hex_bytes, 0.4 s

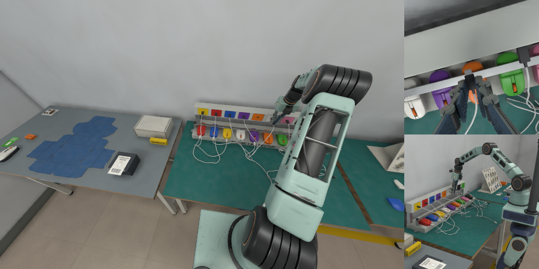R 452 588 612, 2 99 17, 99 1 -16, 15. Base. Camera 770, 0 76 65, 100 0 0

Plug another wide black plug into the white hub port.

8B581481780480A800F1B800800800
